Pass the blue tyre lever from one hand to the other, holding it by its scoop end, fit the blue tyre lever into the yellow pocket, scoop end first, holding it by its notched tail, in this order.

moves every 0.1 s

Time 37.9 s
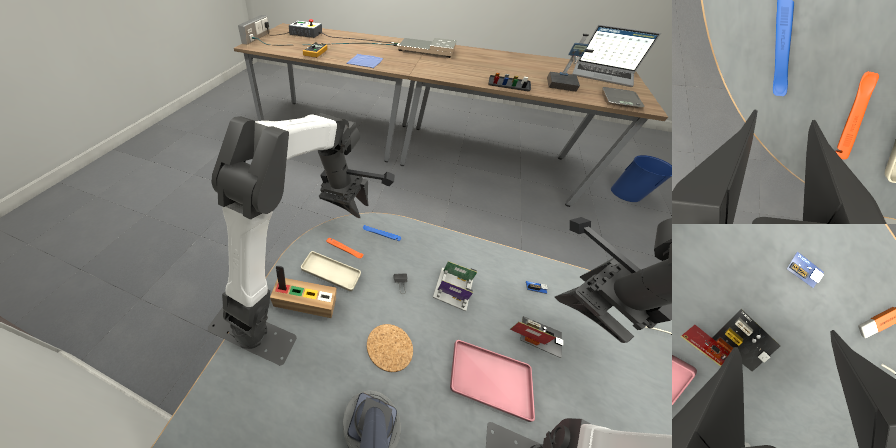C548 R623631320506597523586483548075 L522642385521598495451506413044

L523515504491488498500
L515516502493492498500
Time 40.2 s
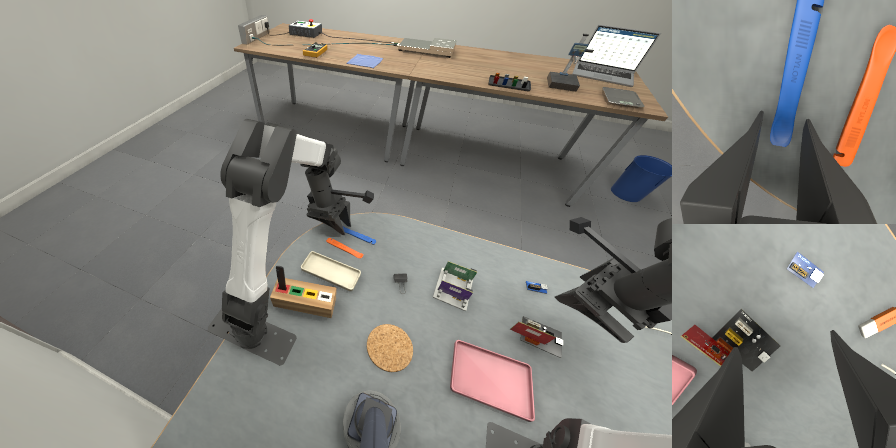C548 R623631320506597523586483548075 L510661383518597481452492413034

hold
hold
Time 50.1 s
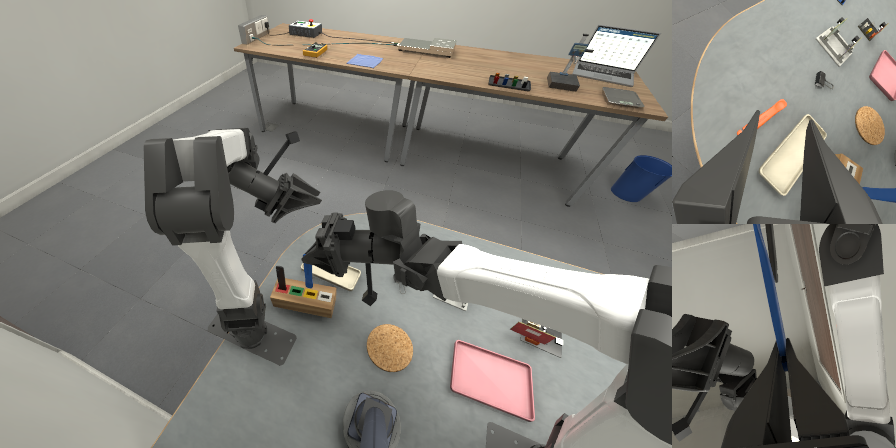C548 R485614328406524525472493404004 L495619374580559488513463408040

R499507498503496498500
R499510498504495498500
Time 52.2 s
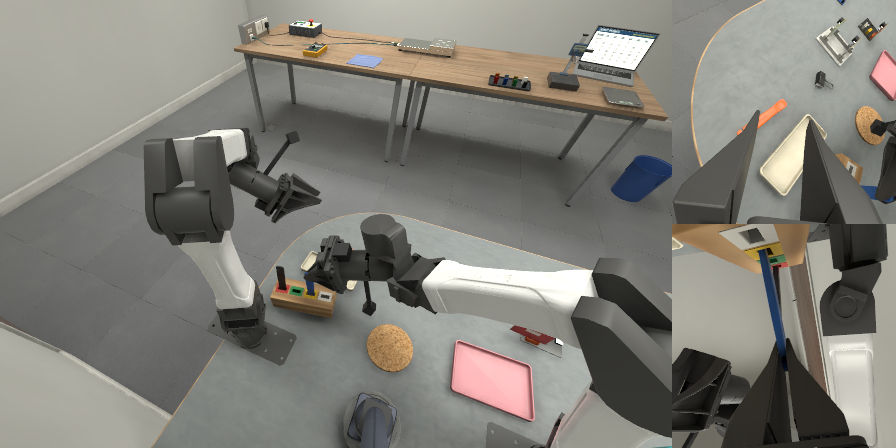C548 R484629326406526521478497403004 L495619374580559488513463408040

R500509500
R500505500
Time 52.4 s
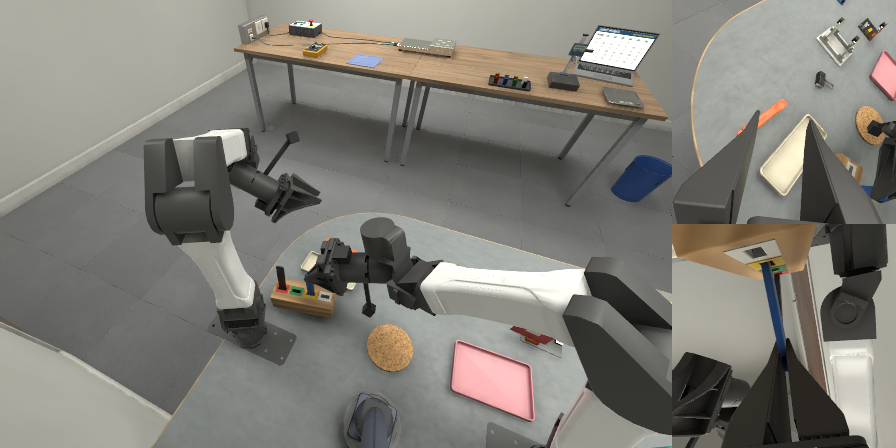C548 R484630326406526521478497403004 L495619374580559488513463408040

hold
R500502500
hold
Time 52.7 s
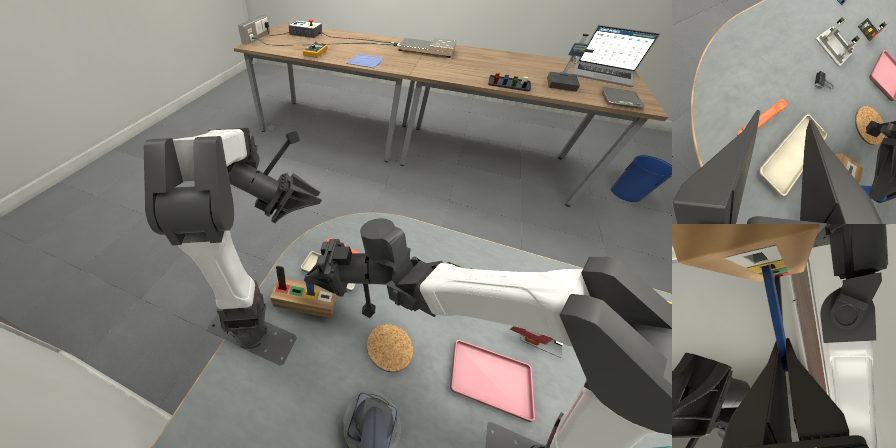C548 R484631326406526521478498403004 L495619374580559488513463408040

R500502500501500500521
hold
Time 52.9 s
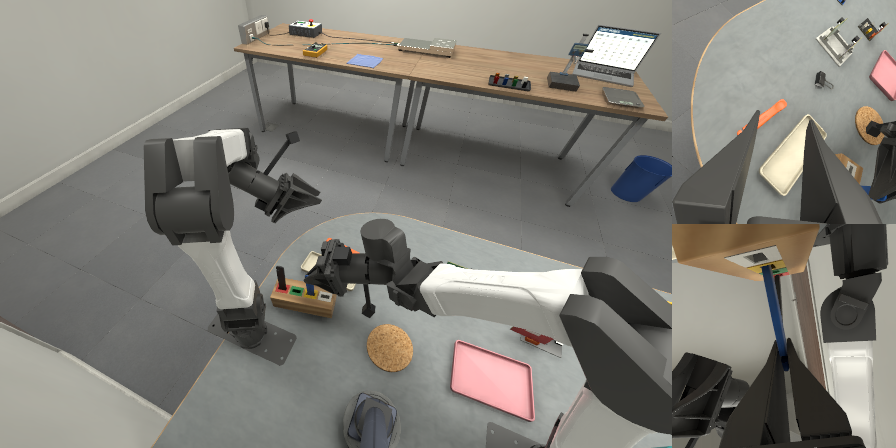C548 R484631326406526521478498402018 L495619374580559488513463408040

hold
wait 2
R502498500
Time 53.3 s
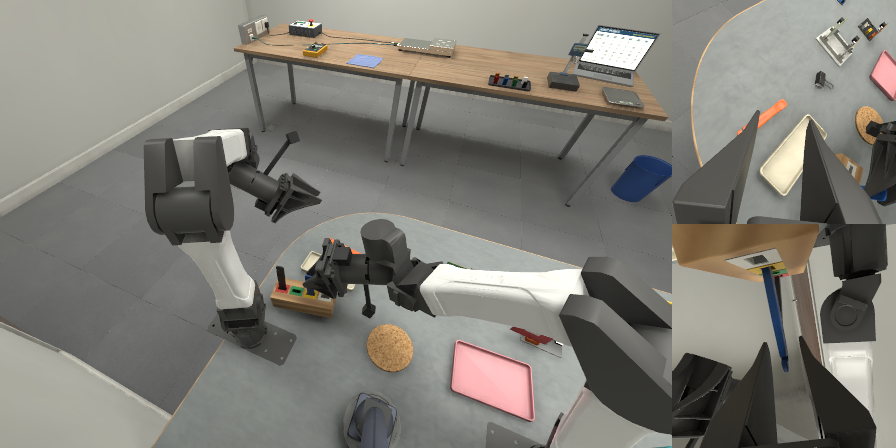C548 R484631326406526521478498402025 L495619374580559488513463408040

R505494499
R511487497
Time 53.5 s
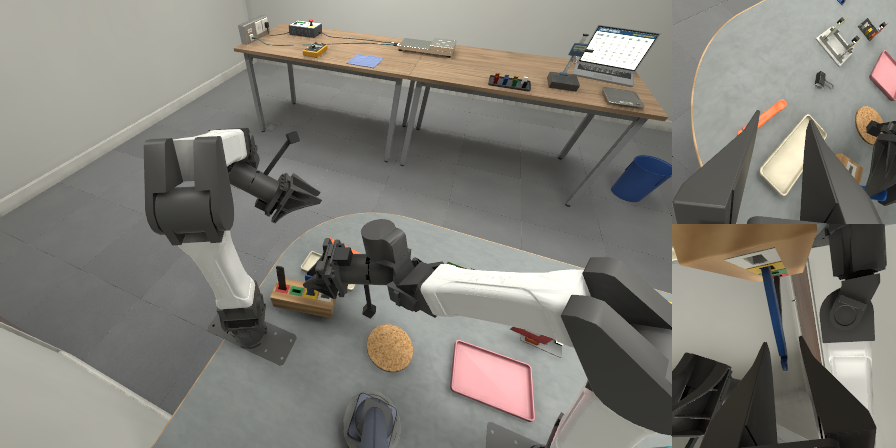C548 R485630326406526521478498403025 L495619374580559488513463408040

R517480496500500500503
R522475495
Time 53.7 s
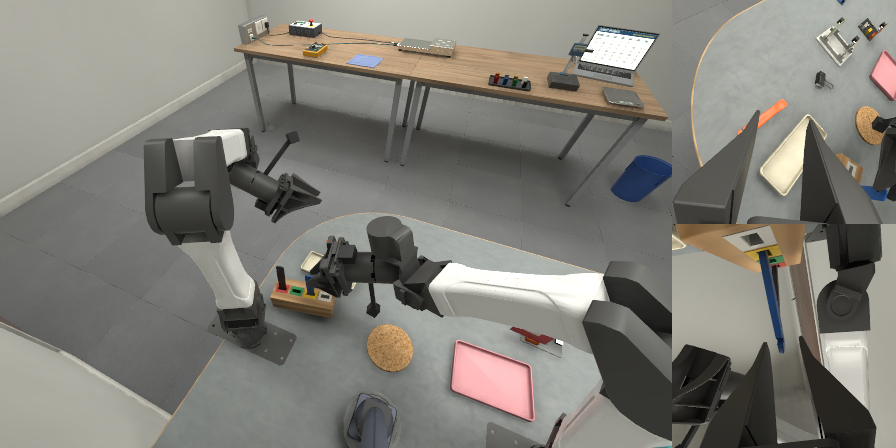C548 R488627326406526521477498403027 L495619374580559488513463408040

R525472494500499500515
R528470492
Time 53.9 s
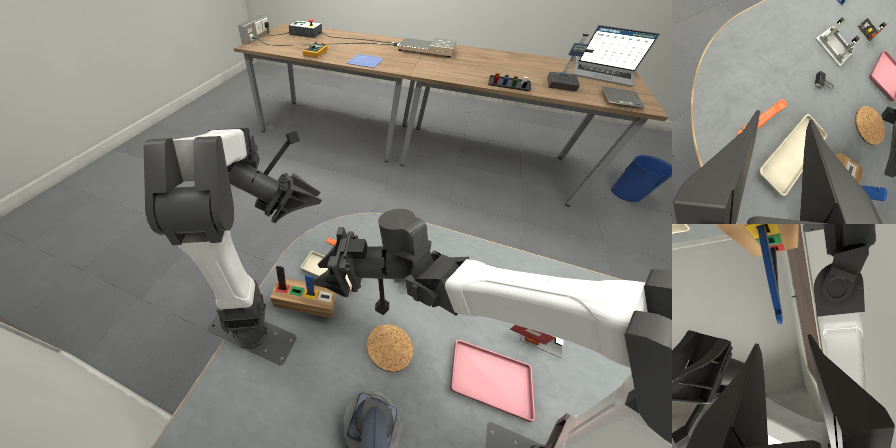C548 R492621325406525521477498403042 L495619374580559488513463408040

R528471492500499499503
R523477493
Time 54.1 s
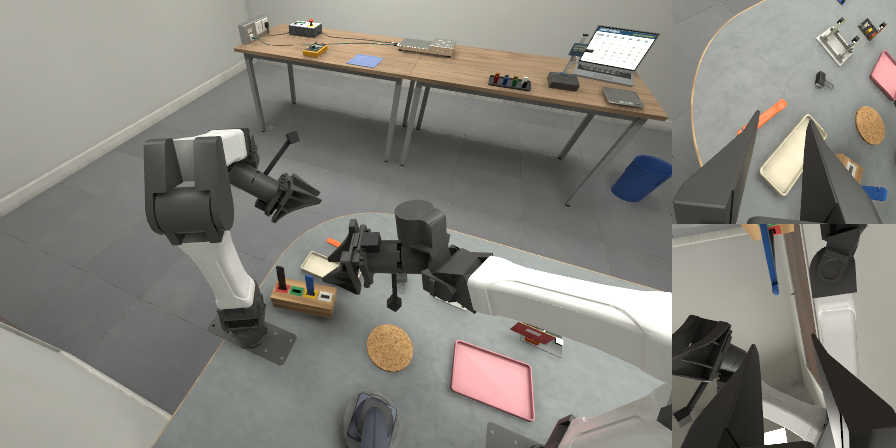C548 R497615323406525521478498402045 L495619374580559488513463408040

R516484495
R508491497500500500500
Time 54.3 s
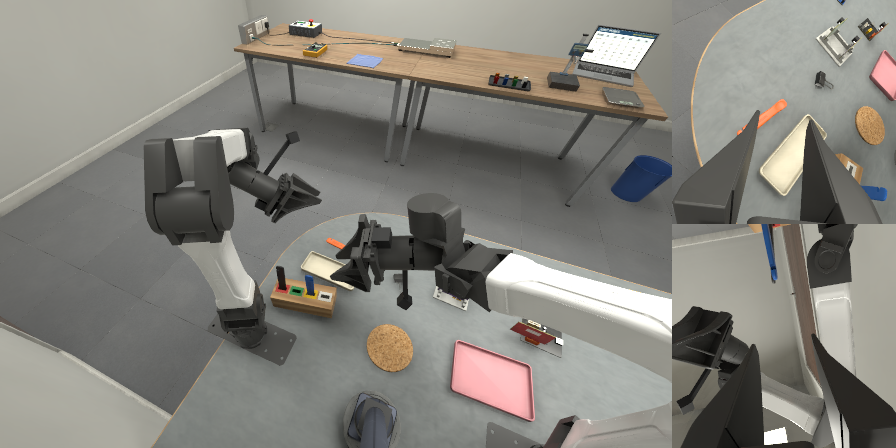C548 R501612322406526521478498402045 L495619374580559488513463408040

hold
hold
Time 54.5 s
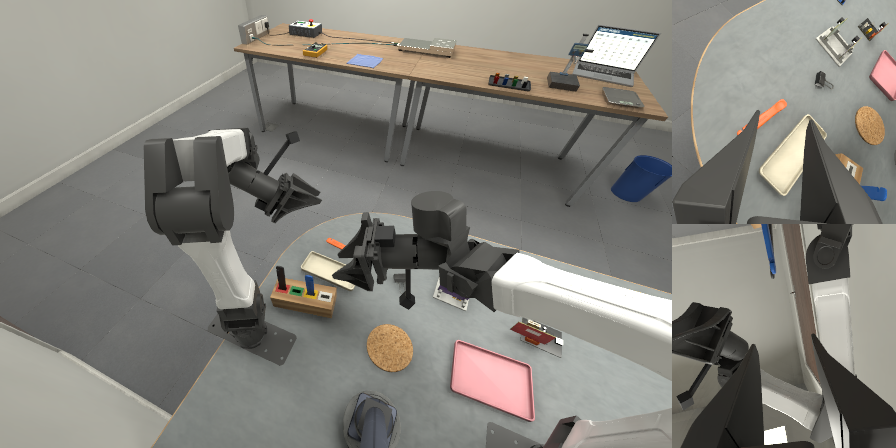C548 R501611322406526521478499403045 L495619374580559488513463408040

R501500499
hold
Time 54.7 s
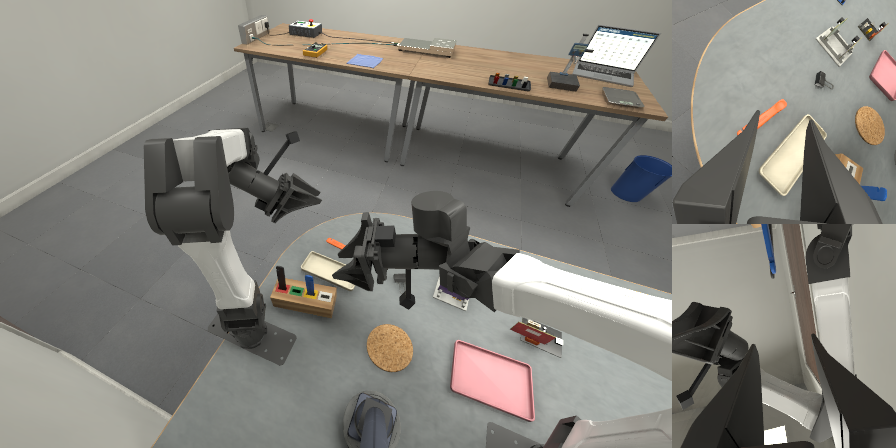C548 R501611322406526521478499403045 L495619374580559488513463408040

hold
hold
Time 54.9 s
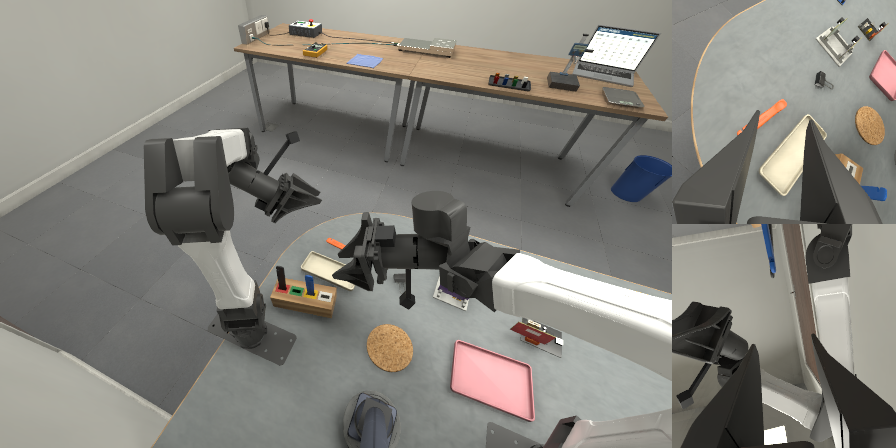C548 R501611322406526521478499403045 L495619374580559488513463408040

hold
hold
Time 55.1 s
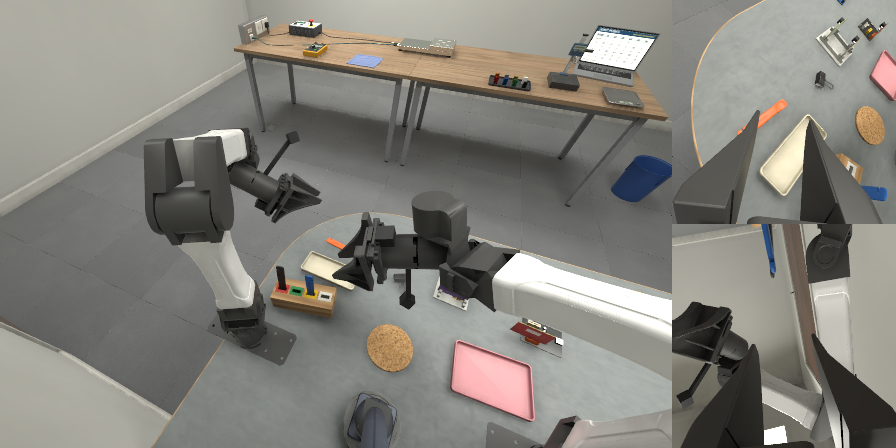C548 R501611322406526521478499403045 L495619374580559488513463408040

hold
hold
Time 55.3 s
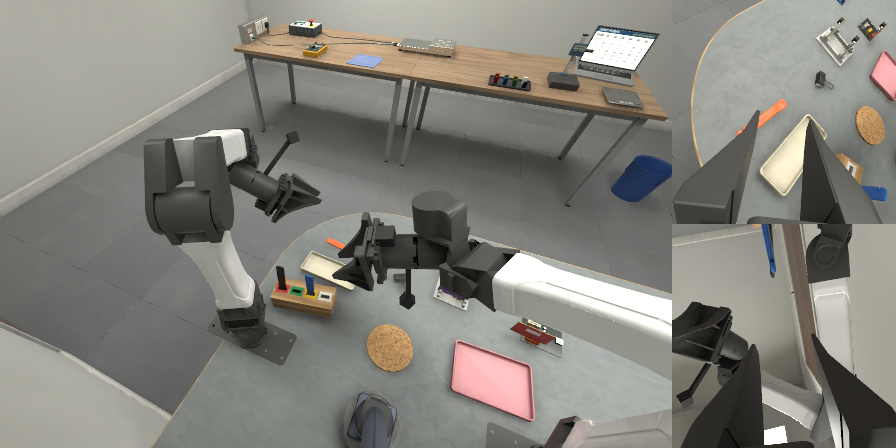C548 R501611322406526521478499403045 L495619374580559488513463408040

done
